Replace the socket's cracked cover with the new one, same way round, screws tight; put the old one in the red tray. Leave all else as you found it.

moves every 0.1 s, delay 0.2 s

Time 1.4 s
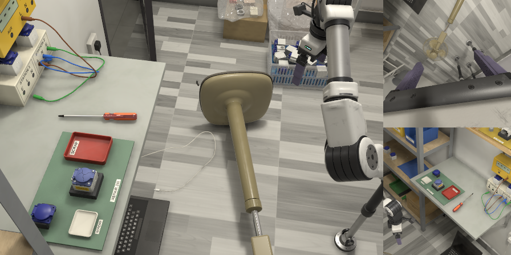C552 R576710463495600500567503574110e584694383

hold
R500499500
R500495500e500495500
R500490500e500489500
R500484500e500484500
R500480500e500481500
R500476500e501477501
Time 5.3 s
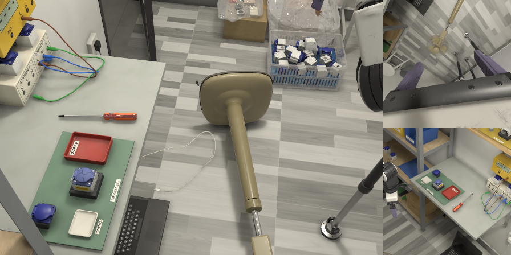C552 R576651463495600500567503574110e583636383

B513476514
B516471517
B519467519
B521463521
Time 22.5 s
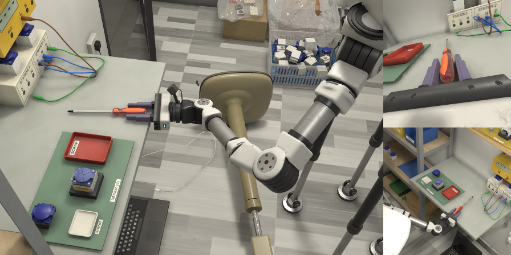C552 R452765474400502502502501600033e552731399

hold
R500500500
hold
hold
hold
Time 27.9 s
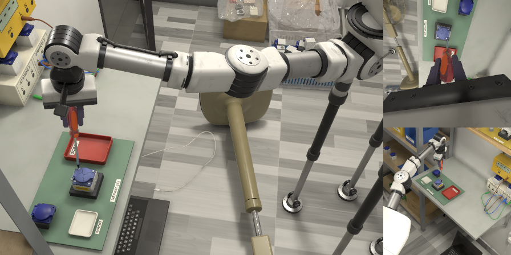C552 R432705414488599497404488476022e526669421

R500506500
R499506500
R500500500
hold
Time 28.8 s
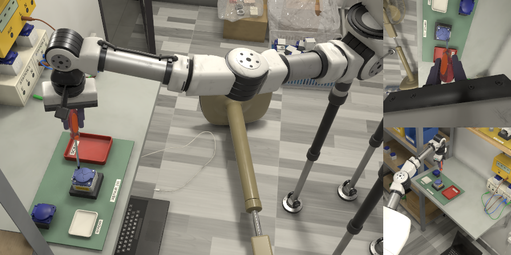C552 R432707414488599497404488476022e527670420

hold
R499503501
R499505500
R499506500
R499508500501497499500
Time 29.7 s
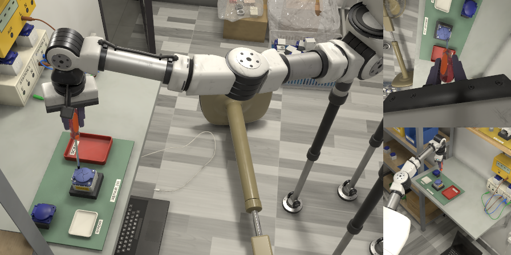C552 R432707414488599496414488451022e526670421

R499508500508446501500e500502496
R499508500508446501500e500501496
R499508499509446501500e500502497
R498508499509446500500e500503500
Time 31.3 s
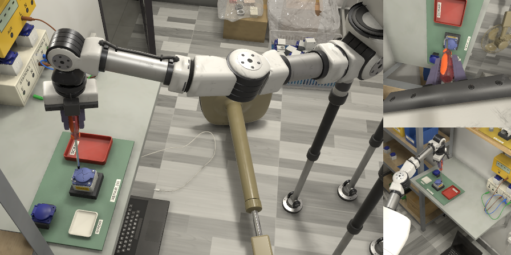C552 R432707414488599496595513530022e527670419

R497507500505467501500
hold
R498508500501496501500
hold
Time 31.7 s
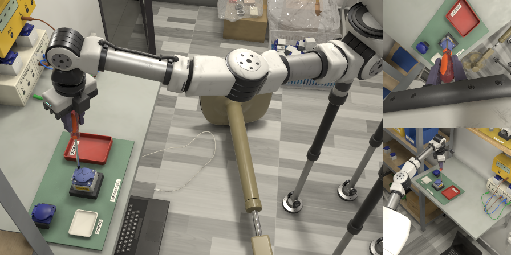C552 R432707414488599496564511576022e527671420

hold
R497504500
R498500500
R498498500
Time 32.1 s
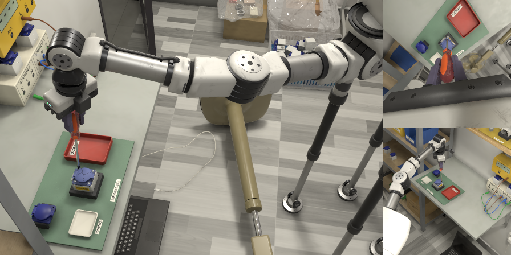C552 R432707414488599496563511577022e527671419

R499496500500503500500
R499495500498522500500e502495501
R500497500495543500500e502496498
R500499499493555500500
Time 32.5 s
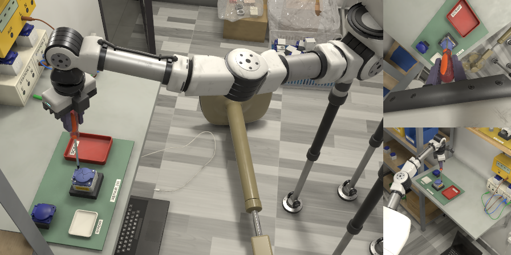C552 R432706414488599496566511574022e526670421

R500501500492557499500
R499500500492556499500
R499500501492556499500
R500499501493556499500e499497502
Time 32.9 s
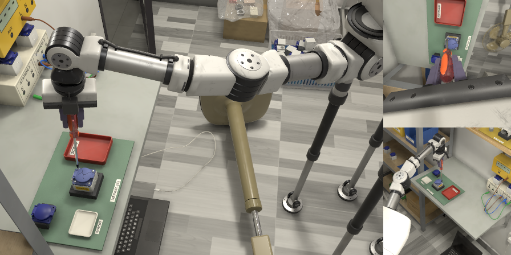C552 R431706414487599497599513507022e527670420

R500500500493557499500
R500499500492557499500
R500500501492557499500
R500500501492556499500
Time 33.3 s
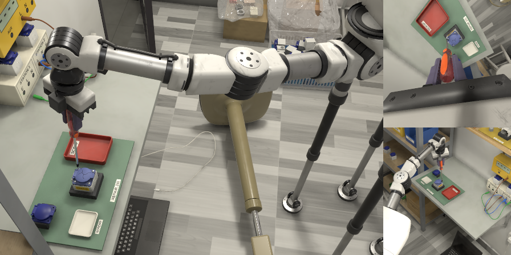C552 R431706414487599497566506425022e526670421

R500500500493556499500e499498503
R500500500492557499500
R500499500492557499500
R500500501492557499500
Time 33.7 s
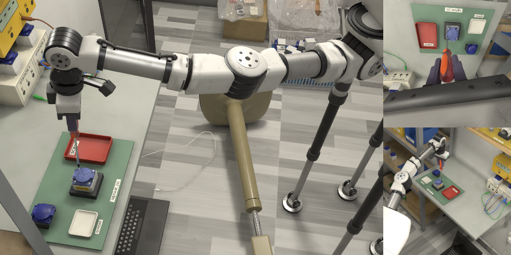C552 R431706414488599497492496400022e526669422

R500500501493556499500
R501500501493557499500e501498499
R501500500492557499500
R501499499492557499500
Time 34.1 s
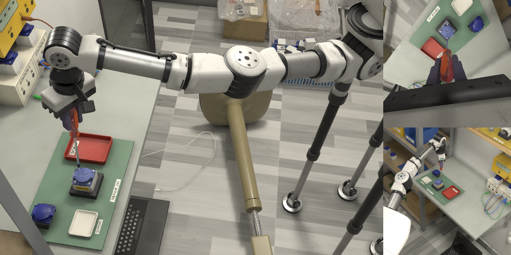C552 R431706415489599497422489438022e526670422

R501500500493556499500
R500500500493556499500
R501500500493557499500e502498497
R501500500493557499500
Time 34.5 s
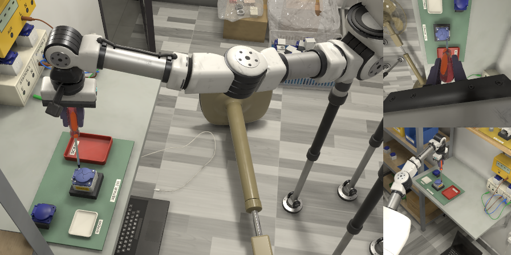C552 R432706415489599497401489504022e526670422

R501499499493553500500
R500500500496534500500
R500500499498514500500
hold
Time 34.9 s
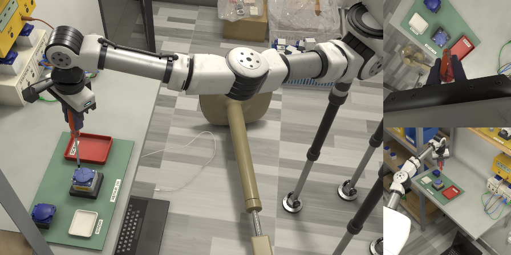C552 R432706414488599497433495574022e527670420

hold
R500500500
R500501500
R499504500
R499506499
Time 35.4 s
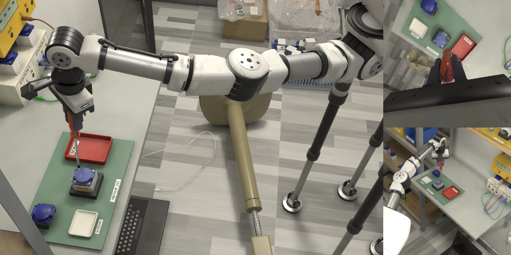C552 R432706414488599496435495576022e527670420

R499506500
R499507500500497500500
R499508500503478500500
R498508500506457500500e501502501
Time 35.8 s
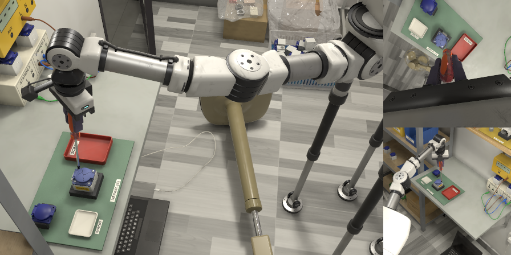C552 R432707414488599496435495576022e527670420

R498508499508445500500e499499503
R498508500508442500500
R498508500508442500500
R498508500508442500500
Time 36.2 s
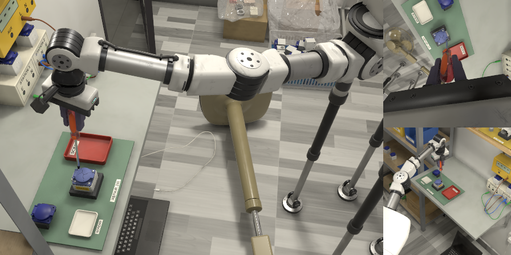C552 R432707414488599497402489516022e527670420

R499508500508442500500
R499508500508442501500
R499508499509442501500e500502497
R498508499509442501500e499501499
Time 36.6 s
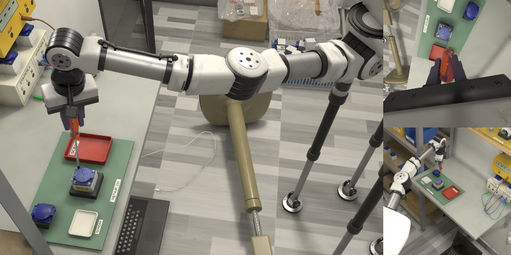C552 R432707415488599496421488440022e526671420

R498508500509441500500e499502501
R498508500508442500500e501504499
R499508500509442501500e499504496
R499508500509442501500e500503496
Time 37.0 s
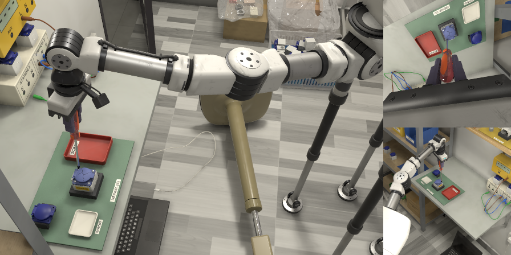C552 R431707414488599496480494402022e527670420

R498508500509442501500e500503498
R498507500509442501500e500503498
R498507500509442501500e500504498
R498508500509442501500e501504497
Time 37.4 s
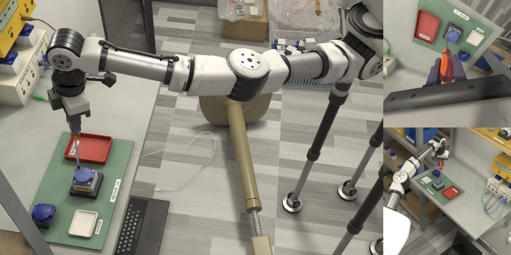C552 R432707414487599496565505424022e527670420

R498508500509442501500e501503498
R498507500509442501500
R498507500509441501500
R498507501508441501500
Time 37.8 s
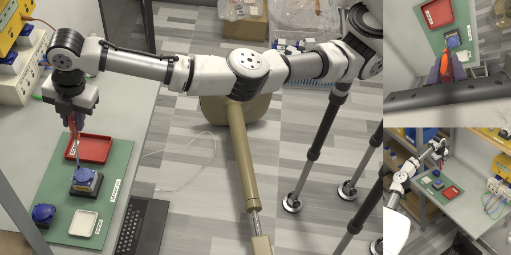C552 R432707414488599496599512495022e527670420

R498507501508442502500
R498508500508446502500
R498508499506464501500e501501497
hold
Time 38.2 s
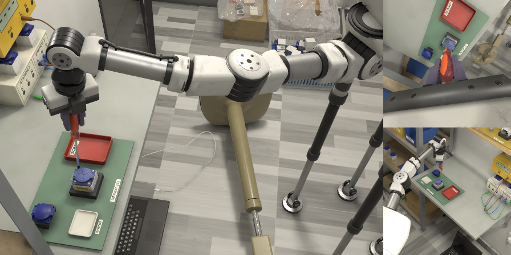C552 R432707414488599495578512561022e527671420

hold
hold
R498504500
R498500500
R499497500
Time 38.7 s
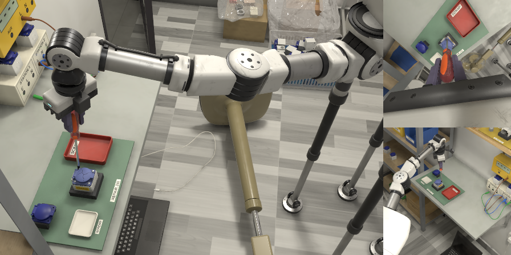C552 R432707414488599496563511576022e527670420

R500495501500503501500
R500495500497522501500
R500498499494543500500
R499500500493554499500
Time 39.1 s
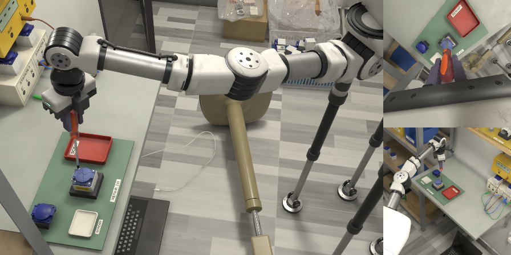C552 R432706414488599496564511576022e527669420

R499500501493556498500
R500500501492556498500e500498504
R500500500492556499500
R500499499493556499500
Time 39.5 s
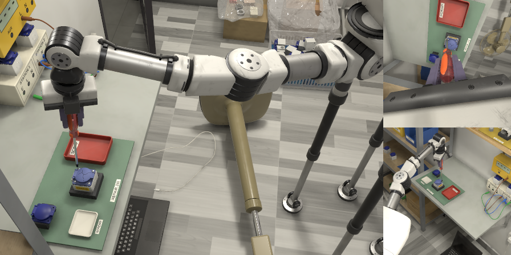C552 R431705414487599497598513517022e526670421

R500500500493557499500
R500500501492557499500
R500500501492557499500e500498501
R500500500493556499500
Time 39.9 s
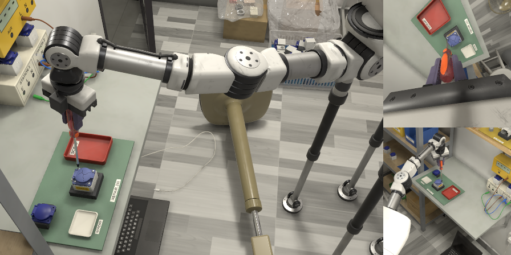C552 R431705414488599497580508441022e526670421

R500500500493556499500
R500500501492557499500
R500500501492557499500
R500500501492557499500e501497501
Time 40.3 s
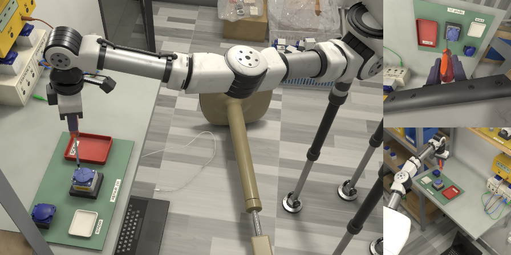C552 R431706414488599497502498400022e526670422

R501500500493557499500
R501499500493557499500
R501500500493557499500
R500500500492556499500
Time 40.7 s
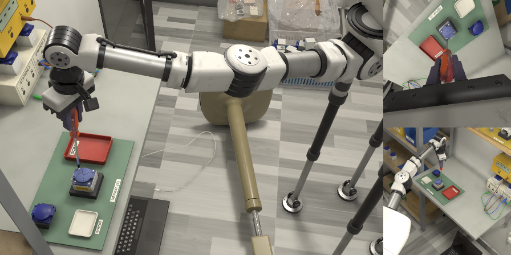C552 R431705415488599497436490423022e526669422

R500500500492556499500
R501500500493557499500e502498498
R501500500493557499500
R501499499493557499500
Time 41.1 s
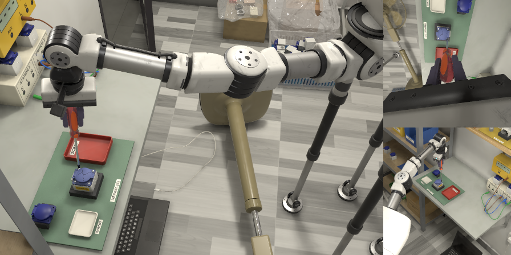C552 R432706415489599497401489504022e526669422

R500499500493553499500
R500500499496534500500
R500500499498514500500
hold
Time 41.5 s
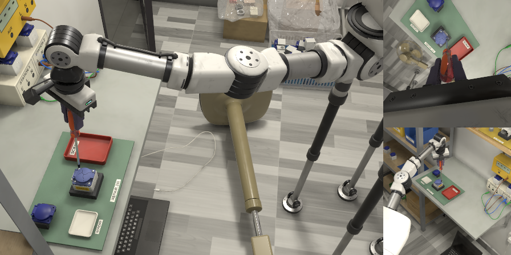C552 R432705415489599496426494567022e526669421

hold
R500500500
R500502500
R500504500
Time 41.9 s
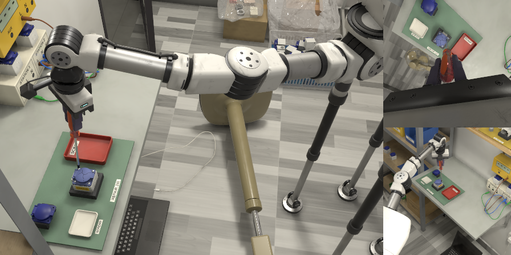C552 R432705414489599496435495576022e526670421

R499506500
R499507499
R499508499501496500500
R499508499503478500500e501501498
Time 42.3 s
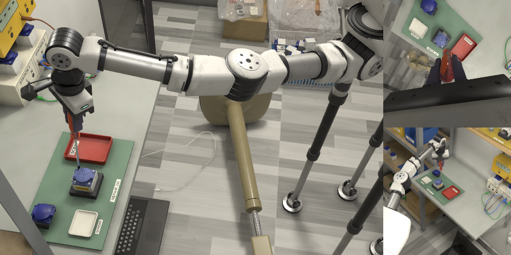C552 R432707414488599496435495576022e527670420

R498508500506457500500e501500500
R498508500507445500500
R498508500508442500500
R498508500508442500500
